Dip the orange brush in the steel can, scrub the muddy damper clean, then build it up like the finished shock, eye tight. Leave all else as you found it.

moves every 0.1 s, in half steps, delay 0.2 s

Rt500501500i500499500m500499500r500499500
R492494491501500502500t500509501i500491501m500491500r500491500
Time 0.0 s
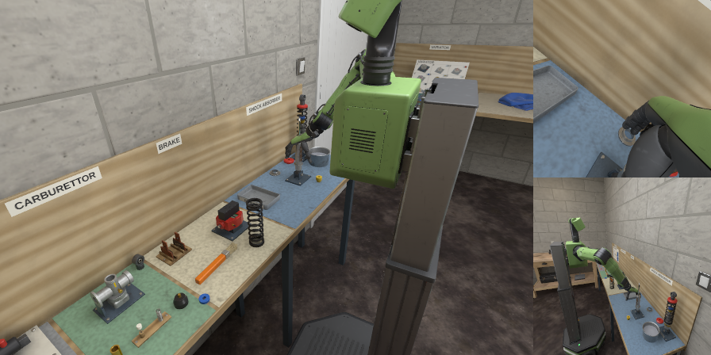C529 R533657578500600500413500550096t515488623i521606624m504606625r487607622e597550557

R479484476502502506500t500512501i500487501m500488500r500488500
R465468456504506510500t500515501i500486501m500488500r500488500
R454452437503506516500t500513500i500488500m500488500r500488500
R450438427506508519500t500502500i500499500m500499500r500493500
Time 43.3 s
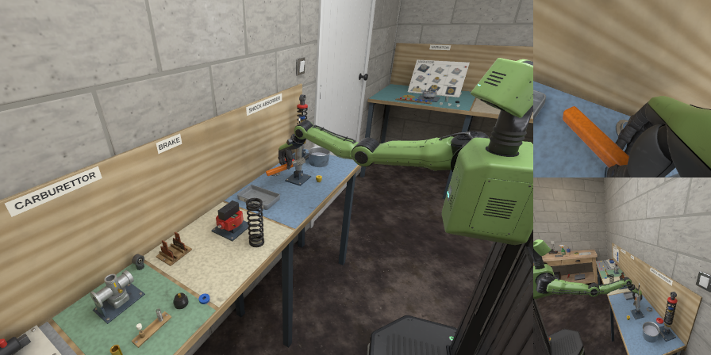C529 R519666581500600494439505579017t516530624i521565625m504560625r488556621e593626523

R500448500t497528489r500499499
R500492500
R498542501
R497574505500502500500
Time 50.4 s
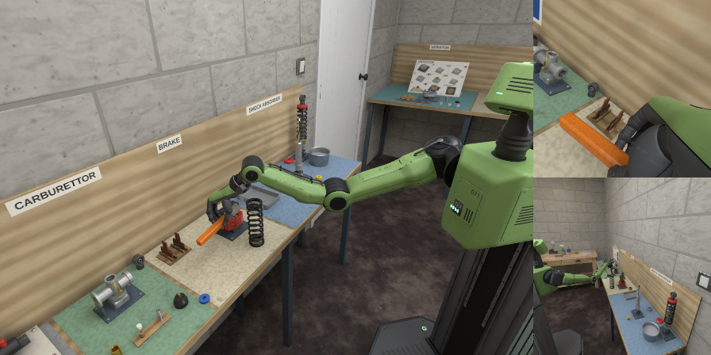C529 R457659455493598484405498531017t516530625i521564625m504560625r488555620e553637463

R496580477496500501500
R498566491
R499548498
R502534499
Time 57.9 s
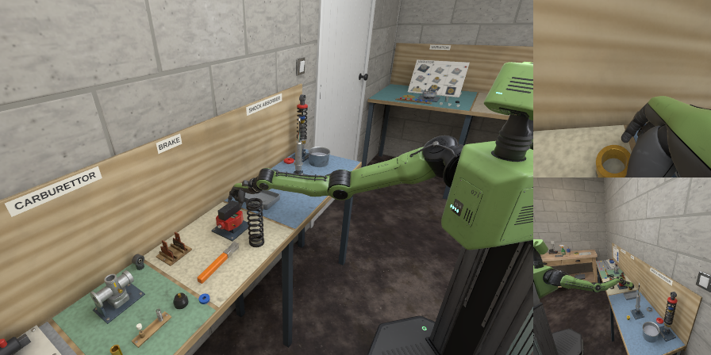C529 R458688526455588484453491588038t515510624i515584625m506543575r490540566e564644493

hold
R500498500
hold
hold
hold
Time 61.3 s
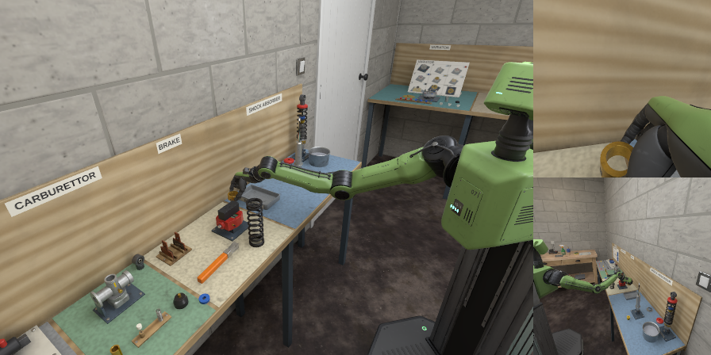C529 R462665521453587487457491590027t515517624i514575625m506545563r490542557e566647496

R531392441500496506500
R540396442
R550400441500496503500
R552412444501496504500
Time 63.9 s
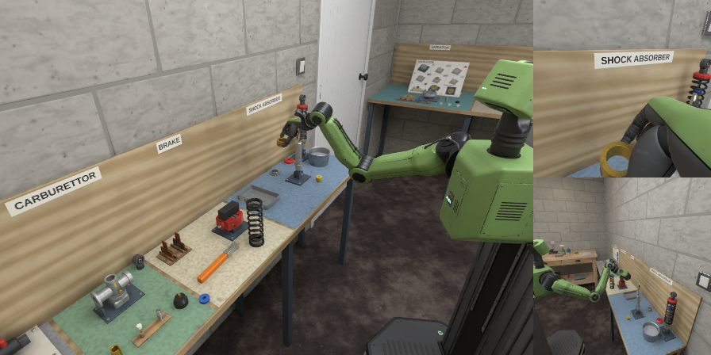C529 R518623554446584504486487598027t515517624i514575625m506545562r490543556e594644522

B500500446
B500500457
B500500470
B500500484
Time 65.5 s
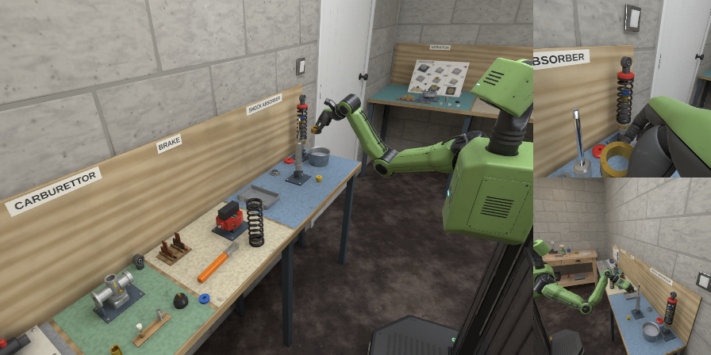C529 R554623584448584516511488599027t515517624i514575625m506545562r490543556e620644534

R470428539496486493500
R466432540498486494500
R468446536499486496500
R477464522499490498500
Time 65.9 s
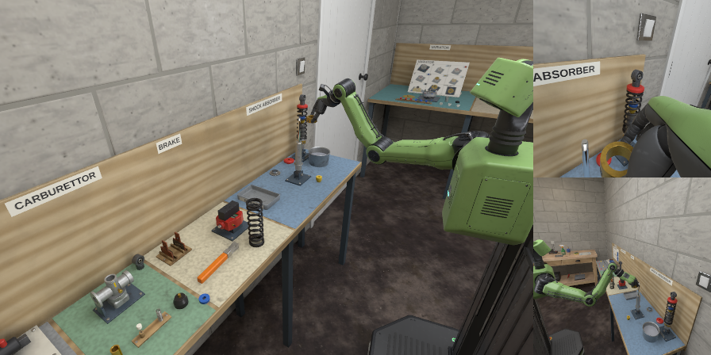C529 R548610591452587510502490600027t515517624i514575625m506545562r490543556e612631535

R486478512500494500500
hold
hold
R500498500
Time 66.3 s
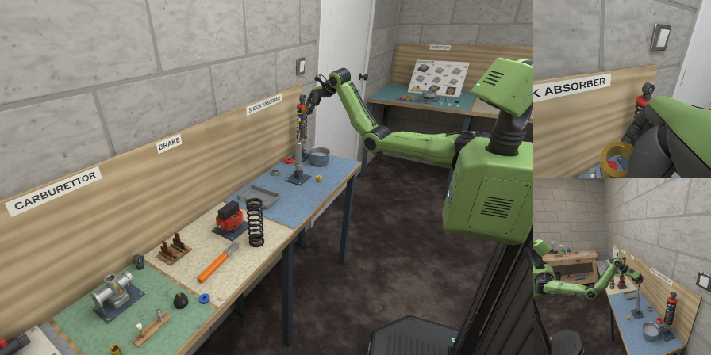C529 R544604595453588505495491600027t515517624i514575625m506545562r490543556e607619535

R500498500
R497500500
R482508497500496500500
R465518493500492500500
R459536493
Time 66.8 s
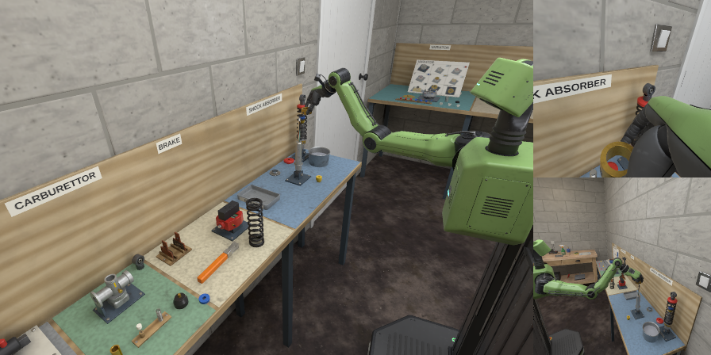C529 R543604595452588506495491599027t515517624i514575625m506545562r490543556e606619535

R466558495
R480582496500502500500
R493600498500506500500
R500600500501506502500
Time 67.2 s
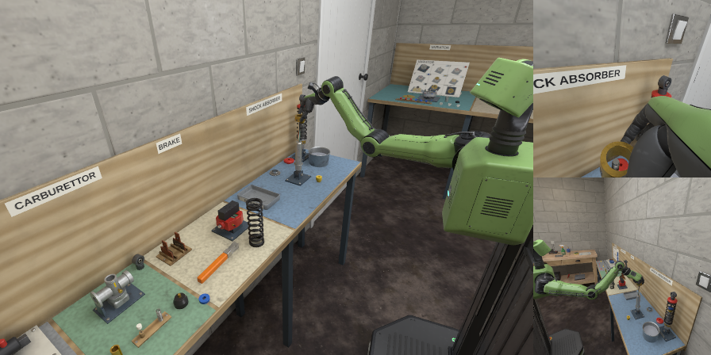C529 R536614594452588504492491599027t515517624i514575625m506545562r490543556e604622533

R502588499501504502500
R502562499500502500500
R500540497
R499530498
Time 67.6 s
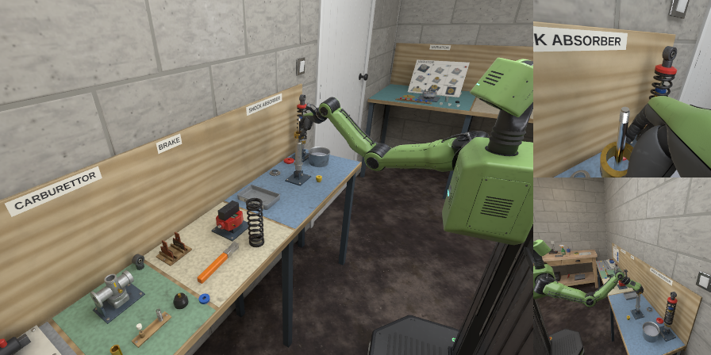C529 R535634594452588506496491599027t515517624i514575625m506545562r490543556e609636531

R499534498500502500500
R500548500
R502568499
R502580499
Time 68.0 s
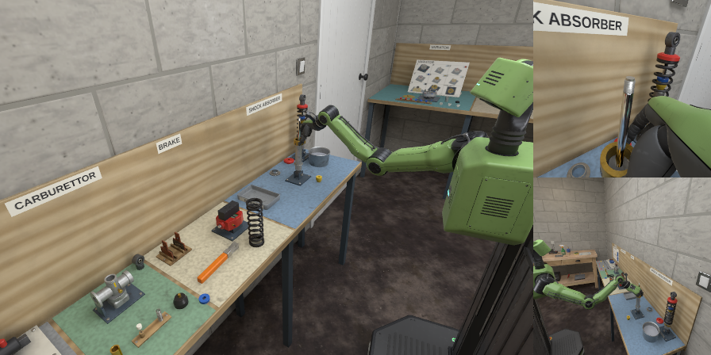C529 R535642594452588506496491600027t515517624i514575625m506545562r490543556e611641530

R500584500500500500500
R500576500
R502562499
R502538499500498500500
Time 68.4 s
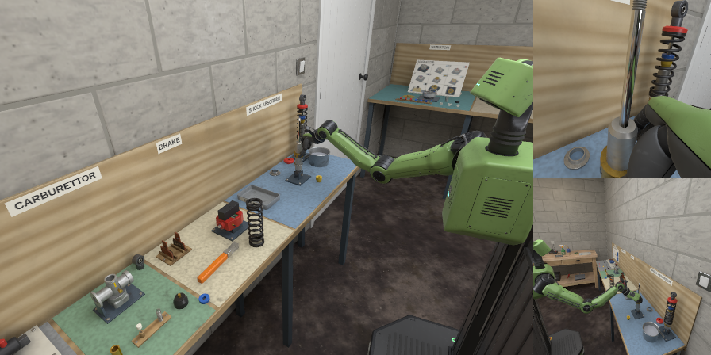C529 R535659594453588506496491600027t515517624i514575625m506545562r490543556e615649528

R500520500
R500506500
hold
hold
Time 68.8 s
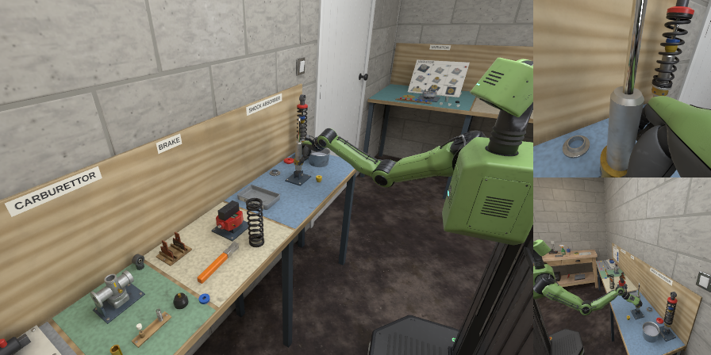C529 R535667594452588506496491599027t515517624i514575625m506545562r490543556e617652526

hold
R502500499t501512498i502489498
R503500500t500504500i501496500
R503500500500500500500t500499500i500501500
R506498500t500498500i500502500
R520496501503502500500t500497500i500503500
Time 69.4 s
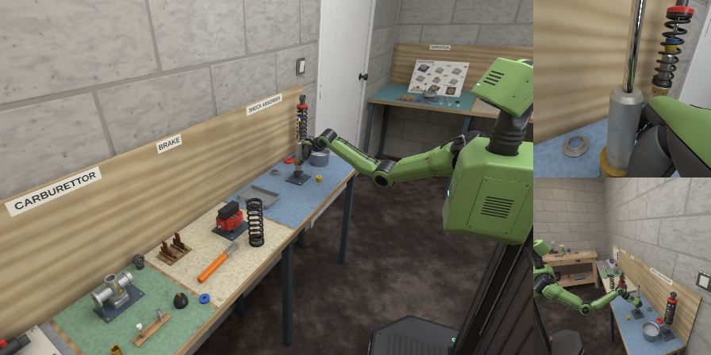C529 R535667594453588506496491599029t515517624i515575625m506545562r490543556e618653526

R537492500504506499500t500496500i500504500
R556488494504508499500t500495500i500506500m500499505r500498504
R568486484504512499500m500498507r500497506
R574486457498516501500m500499508r500497507
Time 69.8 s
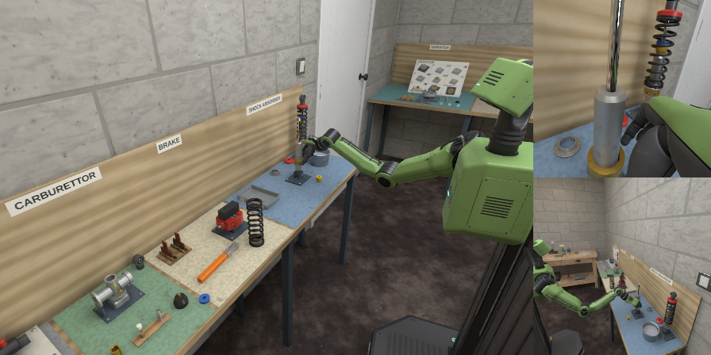C529 R541666594453588509499489599034t515513624i515580625m506545563r490543556e621655527

R573486432493520504500m500500506r500499506
R571490417490520504500m500500505
R567492418490520504500
R556496430491516502500
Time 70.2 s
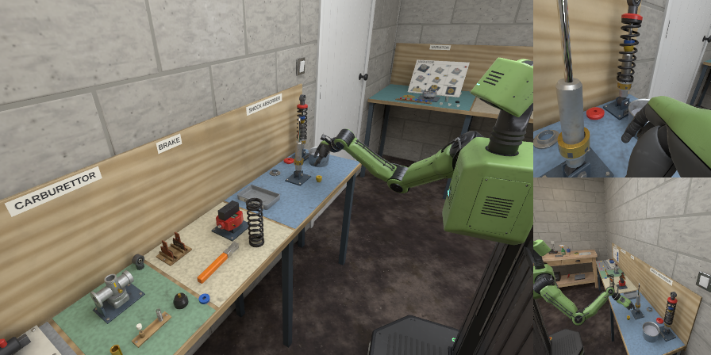C529 R557663584453587514511490599038t515510624i515583625m506544572r490540564e634661528

R542496448494512502500r500500501
R527498466
R513500481497504500500
hold
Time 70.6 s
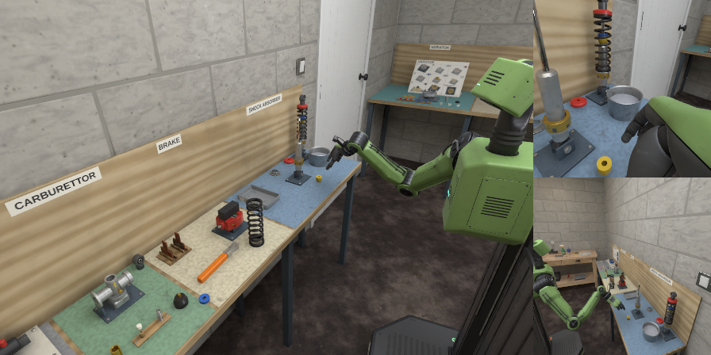C529 R568661571452587515522495597038t515510624i515583625m506543574r490540566e644665527

R500500497
hold
hold
hold
hold
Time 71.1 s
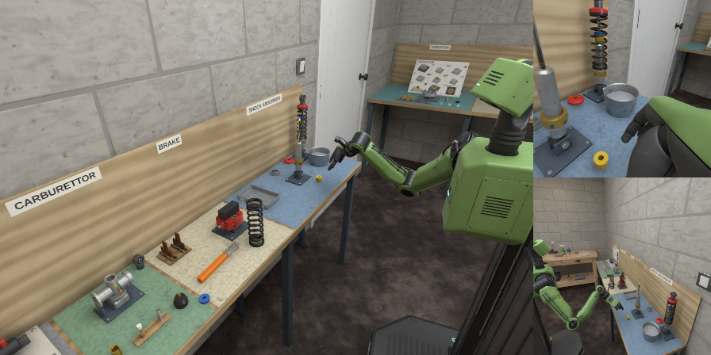C529 R570662569453587515523496597038t515510624i515583625m506543574r490540566e645666526

hold
R499500498
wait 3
B504500503
B514500510
B529501521
R491504502 B543501532
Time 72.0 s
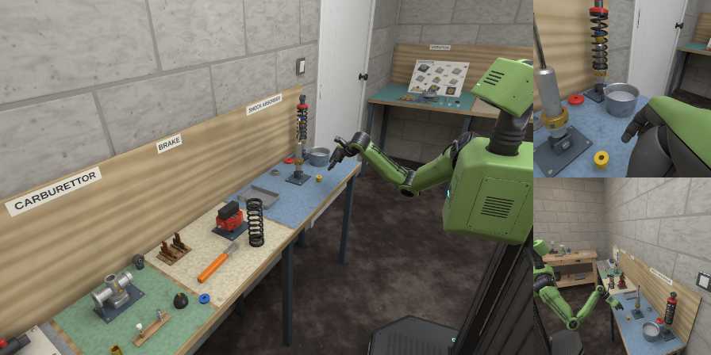C529 R569661569453587514523496597038t515510624i515583625m506543574r490540566e644666526

B554502539
B559502542
R499500498 B558502542
B553502538
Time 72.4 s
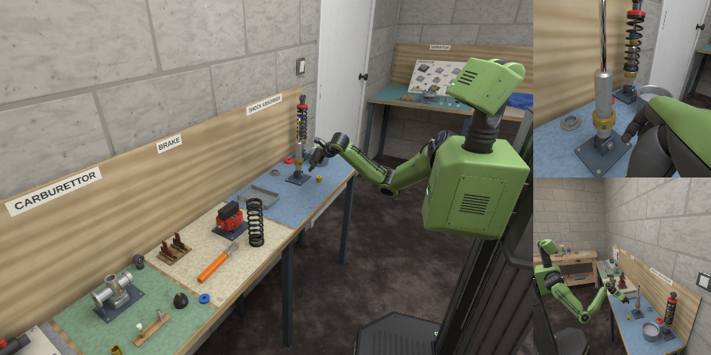C529 R541662567452587510514496599038t515510624i515583625m506543574r490540566e620666531

R502498499500500500500 B544502532
R503498497 B531501522
B515500510
R507496499
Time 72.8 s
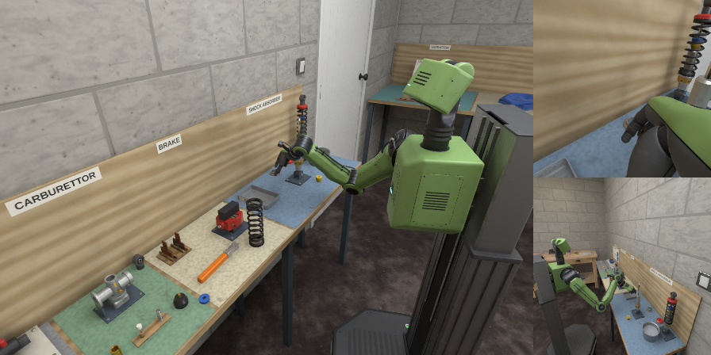C529 R503662561451587504503496600038t515510624i515583625m506543574r490540566e586666533

R508496501
hold
hold
hold
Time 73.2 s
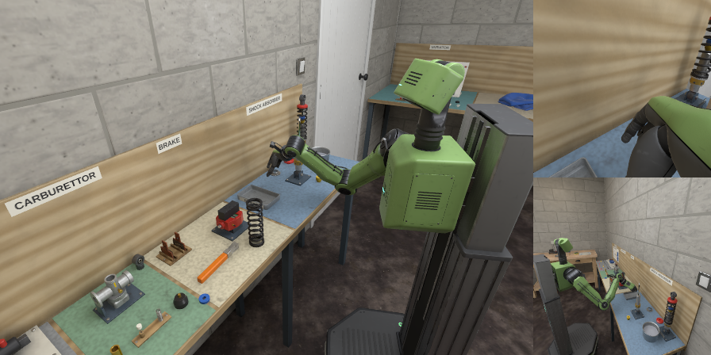C529 R498661559451587504501496600038t515510624i515583625m506543574r490540566e581666534

hold
R501506520500506500500t500502500i500498500
R501516544499514498500t500504500i500496500
R505528573497522497500t501509500i501492500m500500498r500501498
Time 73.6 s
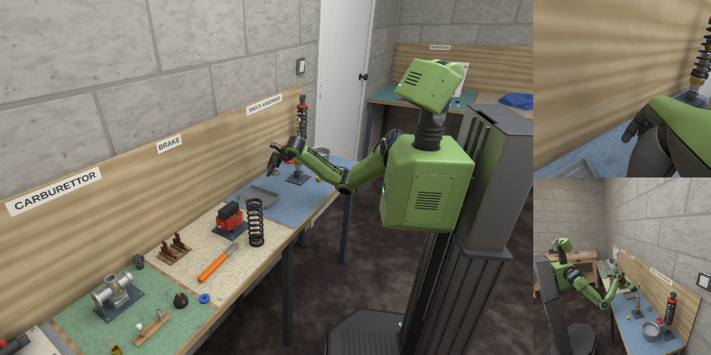C529 R498662559451587504501496600038t515510624i515583625m506543574r490540566e581666534

R512534593497528497500t500503500i500497500m500501500r500501500
R519536605496532498500t500499500i500502500m500500501
R529534607496534498500r500500501
R537532608499536498500
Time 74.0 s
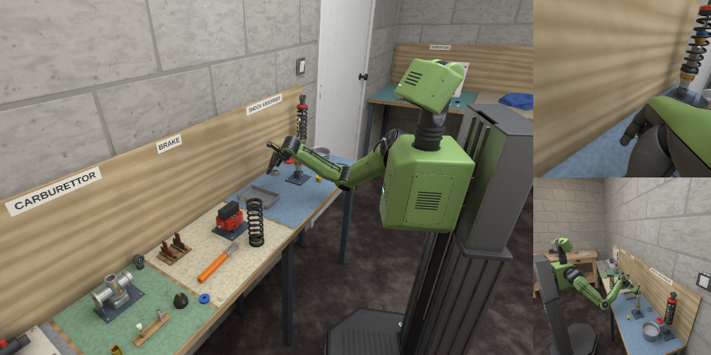C529 R499667573453588509515498599029t516516624i515577625m506544573r490541565e582663537

R544530602500534500500
R543524587500528500500
R539518567500522500500
R527510543500516500500
